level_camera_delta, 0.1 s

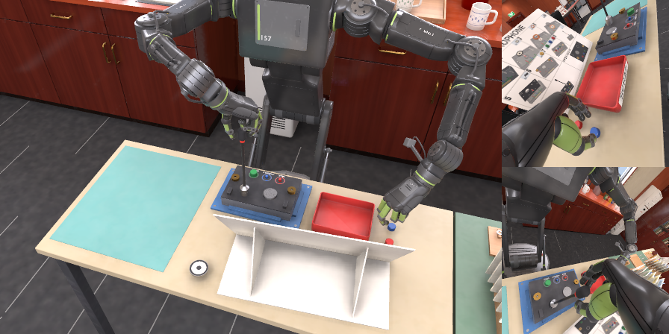R -40 708 864, -1 100 1, 93 1 38, 30, tips 15 24 124, 24 69 125, 6 69 125, -10 41 65, -21 39 59. L 370 939 769, 0 100 0, 90 0 43, 31, tips 15 -23 124, 24 -69 126, 6 -70 125, -10 -41 64, -22 -39 58. Base. Camera 1789, -1 69 72, 100 2 0

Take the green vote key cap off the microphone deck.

R501499502499559500501t500500500i500501501r500500500l500500499 L475470512500503500499t500499500i500500499m500502500r500500501l500500500 B500500500
